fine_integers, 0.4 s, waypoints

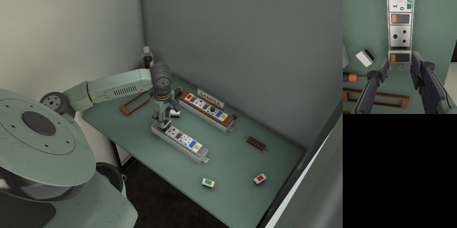R 637 151 101, 0 0 -100, -100 -4 0, 41. Base. Camera 94 -374 1130, 45 40 -80, 65 -76 -1
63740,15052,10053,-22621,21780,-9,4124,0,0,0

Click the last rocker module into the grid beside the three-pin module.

63748,15044,8025,-22653,21753,-7,3069,-2,6,1
